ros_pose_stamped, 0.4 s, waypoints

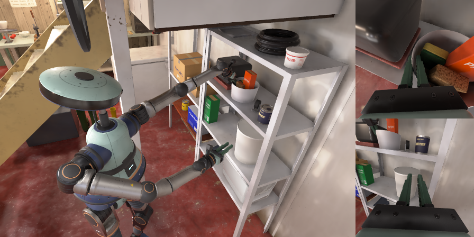R 533 343 1137, 41 91 3, 91 -41 2, 15. L 434 833 1267, 30 67 -68, 95 -31 11, 8. Camera 643 -558 1938, -34 74 -59, 91 42 1
right_pose: {position: {x: 0.5333, y: 0.3430, z: 1.1367}, orientation: {x: -0.579, y: -0.386, z: -0.607, w: 0.385}}
right_gripper: {position: 0.0151}
left_pose: {position: {x: 0.4344, y: 0.8332, z: 1.2670}, orientation: {x: -0.729, y: -0.557, z: -0.350, w: 0.191}}
left_gripper: {position: 0.0079}

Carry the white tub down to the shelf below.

right_pose: {position: {x: 0.5331, y: 0.3434, z: 1.1366}, orientation: {x: -0.579, y: -0.386, z: -0.607, w: 0.384}}
left_pose: {position: {x: 0.4334, y: 0.8344, z: 1.2663}, orientation: {x: -0.729, y: -0.556, z: -0.351, w: 0.190}}
left_gripper: {position: 0.0004}
